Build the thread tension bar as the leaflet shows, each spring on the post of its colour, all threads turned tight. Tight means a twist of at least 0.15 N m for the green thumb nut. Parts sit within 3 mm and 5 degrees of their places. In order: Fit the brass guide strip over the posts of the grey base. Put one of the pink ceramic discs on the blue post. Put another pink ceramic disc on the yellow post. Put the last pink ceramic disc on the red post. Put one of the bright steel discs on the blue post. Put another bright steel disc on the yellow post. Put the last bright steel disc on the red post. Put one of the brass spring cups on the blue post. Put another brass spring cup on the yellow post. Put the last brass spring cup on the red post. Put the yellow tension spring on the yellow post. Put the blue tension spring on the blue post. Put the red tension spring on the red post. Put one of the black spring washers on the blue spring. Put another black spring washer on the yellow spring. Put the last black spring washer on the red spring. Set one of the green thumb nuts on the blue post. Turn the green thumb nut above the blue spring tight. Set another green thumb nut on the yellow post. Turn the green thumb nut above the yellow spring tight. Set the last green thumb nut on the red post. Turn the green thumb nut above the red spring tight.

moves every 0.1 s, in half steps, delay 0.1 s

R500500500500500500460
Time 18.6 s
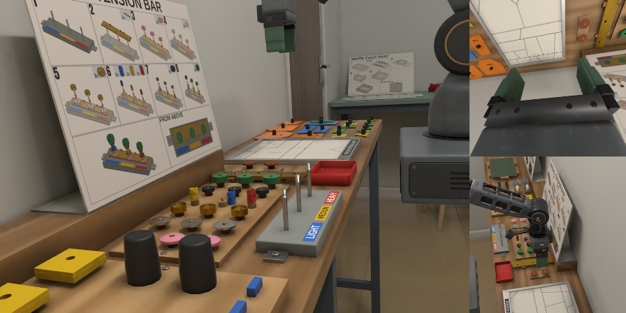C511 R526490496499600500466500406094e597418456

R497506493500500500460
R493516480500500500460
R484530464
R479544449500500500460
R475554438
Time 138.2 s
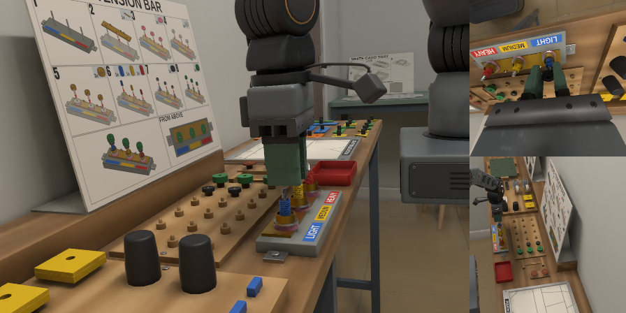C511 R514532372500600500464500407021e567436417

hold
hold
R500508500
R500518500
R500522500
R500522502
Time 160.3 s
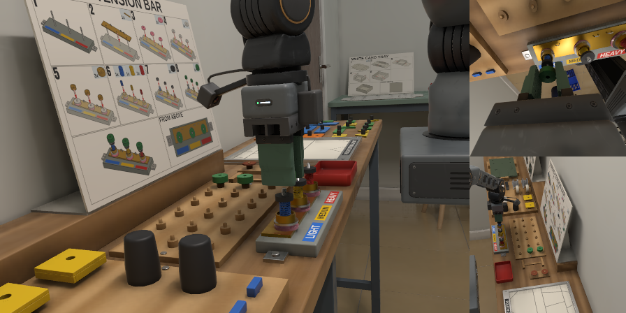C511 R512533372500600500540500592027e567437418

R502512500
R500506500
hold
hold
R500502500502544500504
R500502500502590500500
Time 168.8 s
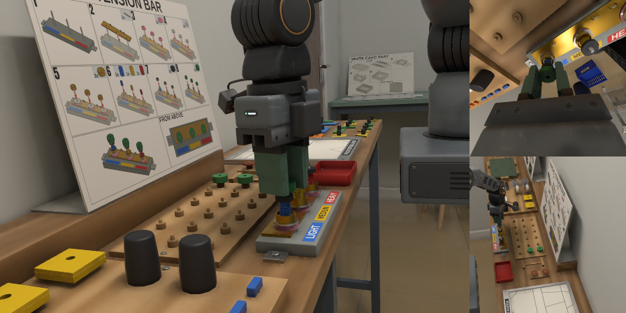C511 R512535372500600500576500565027e566438417

R500500500500602500500
R500500500502600500500
R500500500502602500500
R500500500500602500500
R500500500500604502500
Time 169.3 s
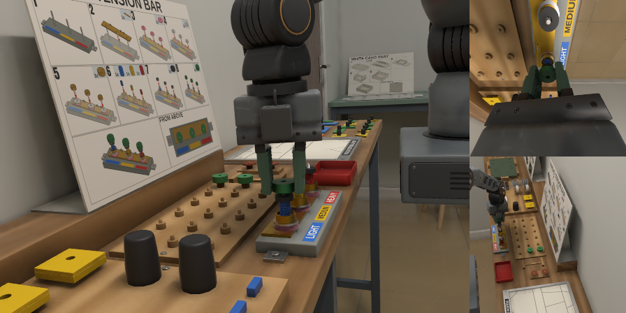C511 R512535372500600500596500473027e566438417

R500500500502602502500
R500500500502602500500
R500500500500602500500
R500500500500604500500
R500500500500602500500
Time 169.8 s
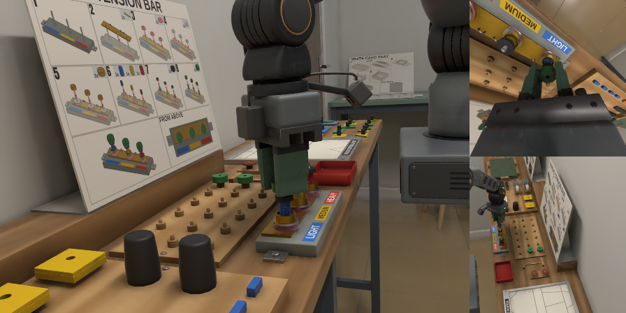C511 R512535372500600500531500405027e566438417

R500500500500602500500
R500500500502604500500
R500500500502602500500
R500500500500600500500
R500500500500602500500
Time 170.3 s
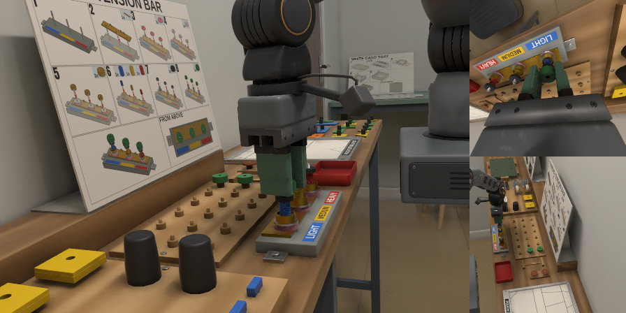C511 R512535372500600500438500421027e566438417

R500500500502604500500
R500500500502604500500
R500500500500600502500
R500500500500602502500
R500500500500594500510
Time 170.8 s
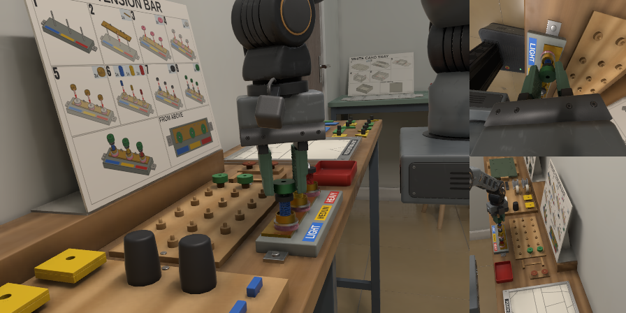C511 R512535372500600500400500508027e566438417

R500500500500560500500
hold
hold
hold
hold
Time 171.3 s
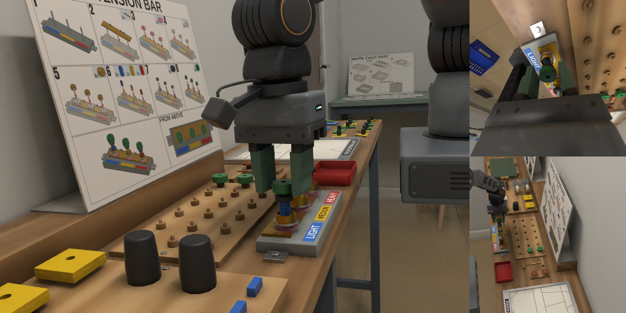C511 R512535372500600500414500551037e566438417

R500500500500494500500
R500500500500456500500
R500500500500416500500
R502500500500402500500
R500500500500400500500
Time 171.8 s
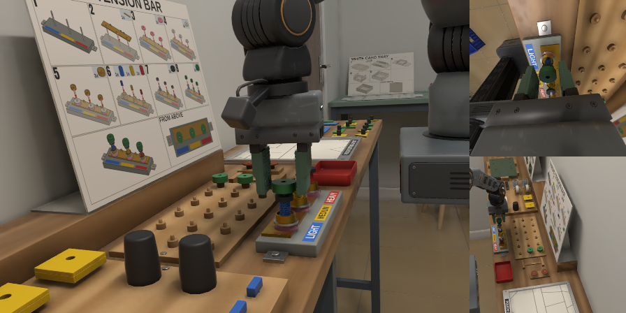C511 R512535372500600500402500520037e566438417

R500500500500398500500
R500500502500398500500
R500500502498398498500
R500500500498398498500
R500500500500398500500
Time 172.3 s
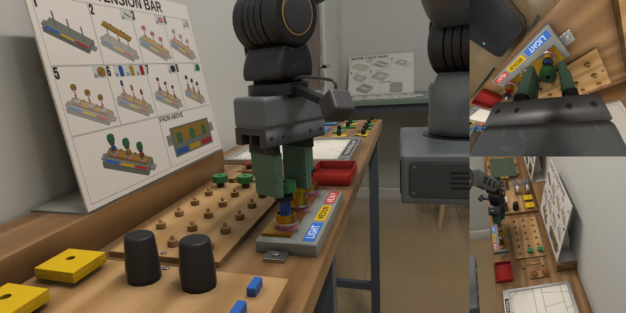C511 R512535372500600500428500430037e566438417

R500500500500398500500
R500500500500400500500
R500500500500398500500
R502498500498396500500
R500498500498400500500
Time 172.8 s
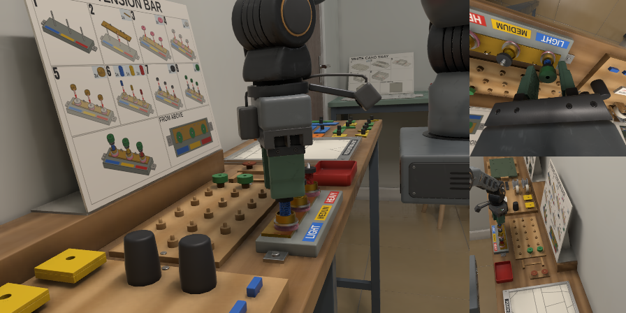C511 R512535372500600500528500404037e566438417

R500500500500398500500
R500502500500398500500
R500500500500398500500
R500500502500398500500
R500500500500398500500
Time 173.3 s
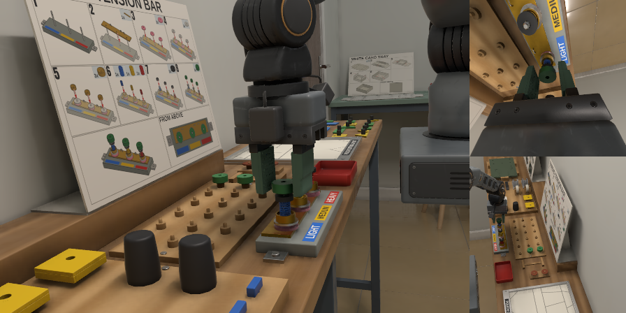C511 R512535372500600500592500460037e566438417

R500500500500400498500
R500498500500398498500
R500500500498398500500
R500500500498398500500
R500500500500398500500
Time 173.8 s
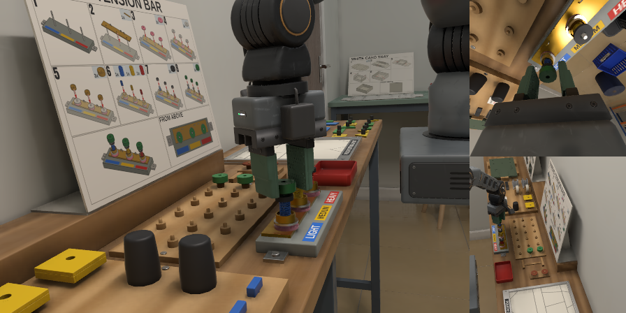C511 R512535372500600500584500554037e566438417

R500500500500400500500
R500500500500398500500
R500498502498398500500
R500498500498406500500
R500500500500442500500
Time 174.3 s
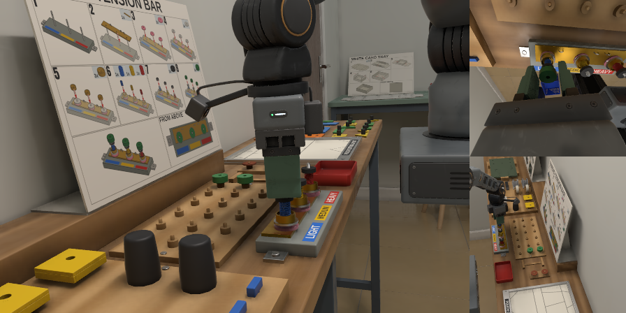C511 R512535372500600500501500600037e566438417

R500500500500480500500
hold
R500500500500500500494
hold
R500500500
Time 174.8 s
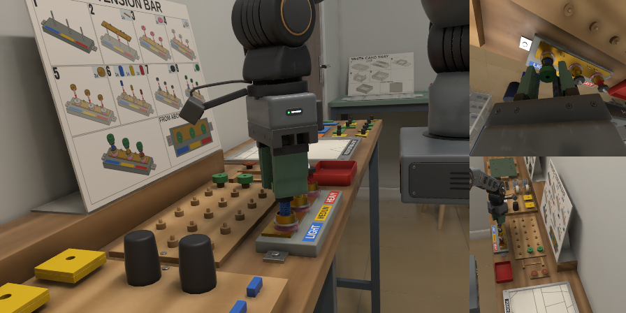C511 R512535372500600500475500597037e566438417

hold
R500500502500500500494
hold
R500500500500500500494
hold
R500500500500500500494
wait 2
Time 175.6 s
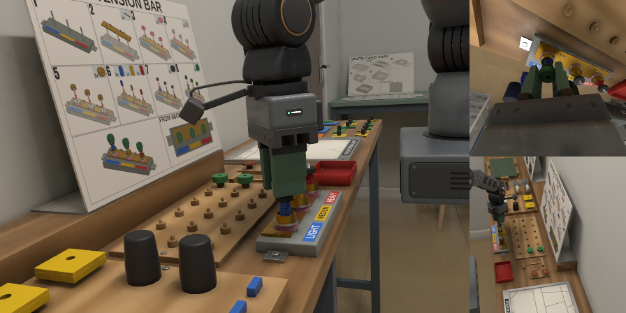C511 R512535372500600500475500597026e566438417

R500500500500544500500
R500500500500588500500
R500500500500600500500
R500500500502602500500
R500500500502602500500
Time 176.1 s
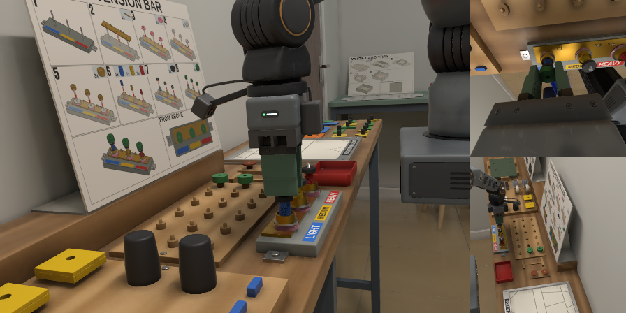C511 R512535372500600500537500593026e566438417

R500500500502602500500
R500500500502600500500
R500500500502602500500
R500500500502604500500
R500500500500602500500
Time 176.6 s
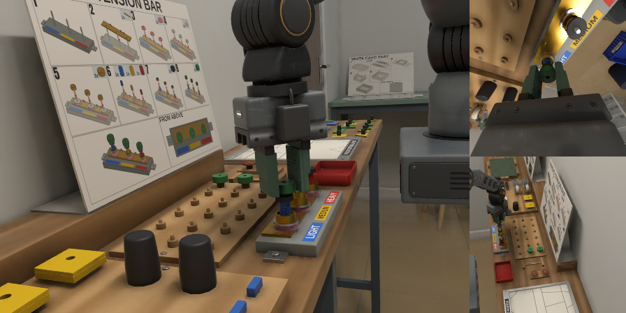C511 R512535372500600500599500511026e566438417

R500500500500600500500
R500500500502602500500
R500500500502602500500
R500500500502602502500
R500500500502602502500
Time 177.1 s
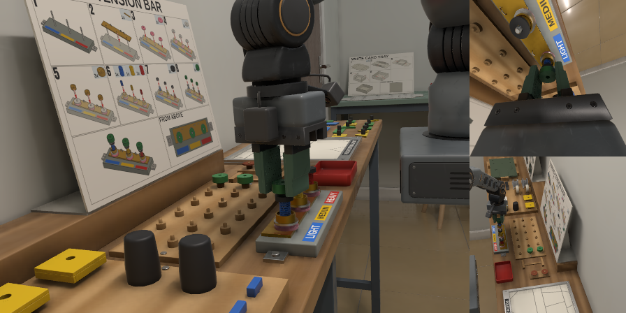C511 R512535372501600500572499431026e566438417

R500500500502602500500
R500500500502602500500
R500500500502602500500
R500500500502602500500
R500500500502602500500
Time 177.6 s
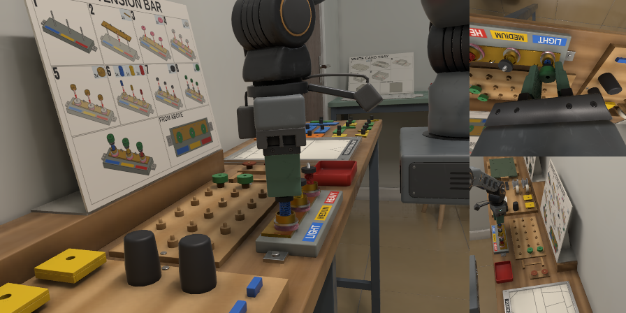C511 R512535372500600499483499401026e566438417

R500500500502604500500
R500500500502602500500
R500500500502600500500
R500500500500602500500
R500500500500604500500
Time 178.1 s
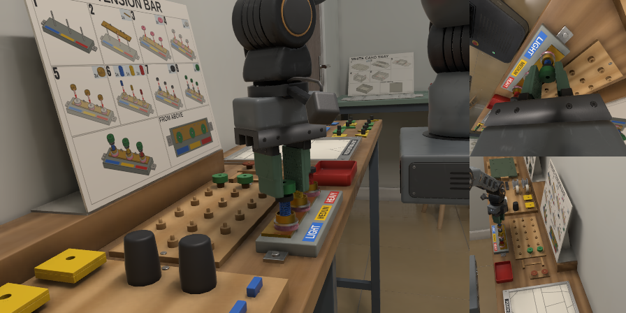C511 R512535372500600500408500460026e566438417

R500500500500602500500
R500500500502602500500
R500500500502596500510
R500500500500560500500
hold
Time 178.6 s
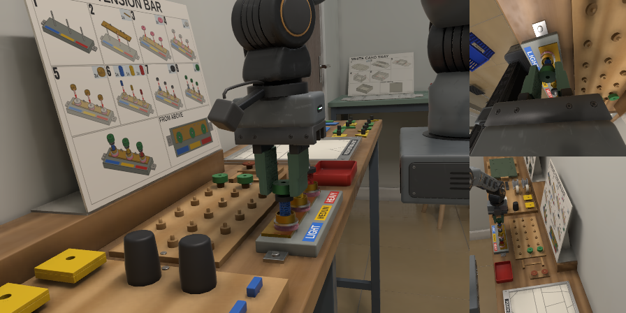C511 R512535372500600500412500548026e566438417

hold
R500500500500500500500
hold
R500500500500492500500
R500500500500456500500
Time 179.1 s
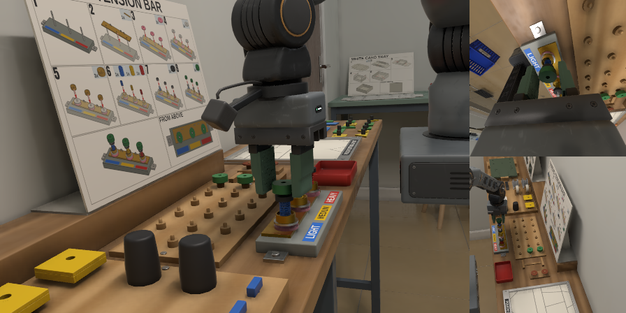C511 R512535372500600500414500551036e566438417

R500500500500418500500
R502500500500400500500
R500500500500398500500
R500498500498398500500
R500500502498398500500
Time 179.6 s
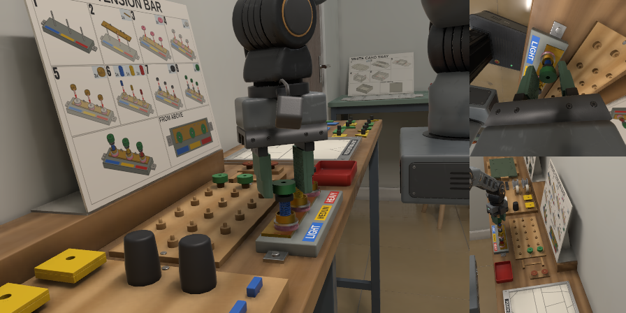C511 R512535372500600500404500472036e566438417

R500500502500400500500
R500500500500400500500
R500500500500398498500
R500500500500398498500
R500500500498398500500
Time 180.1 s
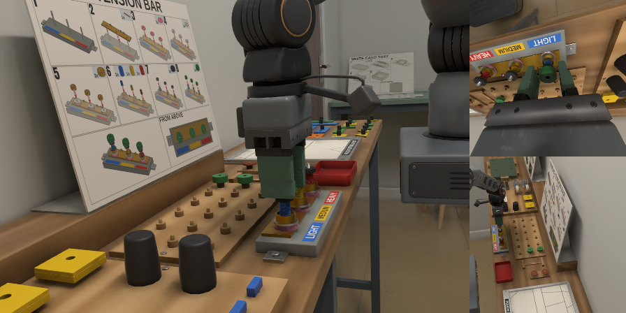C511 R512535372500600500470500405036e566438417

R500500500498400500500
R500498500500398500500
R500500500500398500500
R500500500500396500500
R500500502500396500500
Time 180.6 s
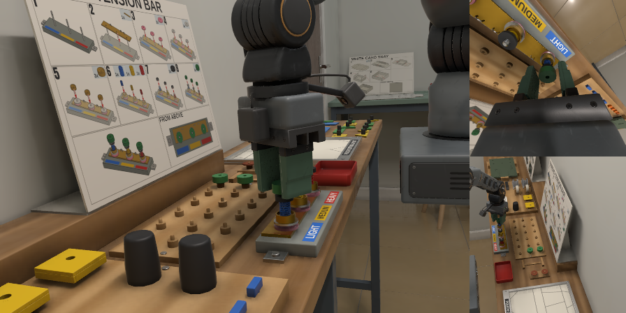C511 R512535372500600500562500422036e566438417

R500500500498400500500
R500500500498400500500
R500498500500400500500
R500498500500396500500
R502500500500398500500
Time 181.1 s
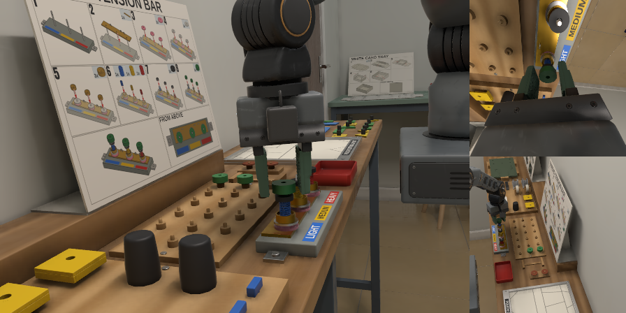C511 R512535372500600500598500518036e566438417

R500500500500398500500
R500500500500398500500
R500500500500396500500
R500500500500398500500
R500500500498398498500
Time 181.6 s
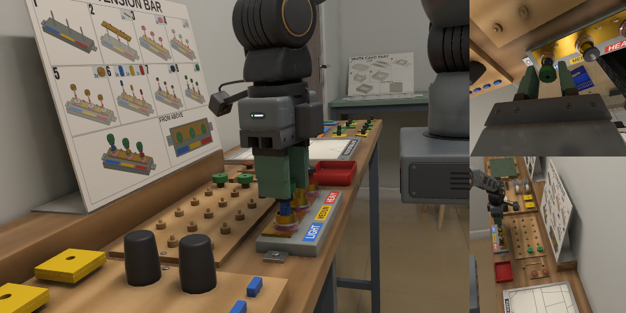C511 R512535372500600500548500587036e566438417

R500500500498398498500
R500500502500406500500
R500500502500442502500
R500500500500480500500
hold
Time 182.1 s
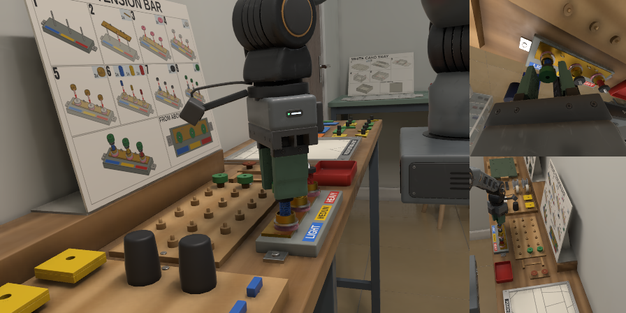C511 R512535372500600500475500597036e566438417

R500500500500502500494
hold
hold
hold
hold
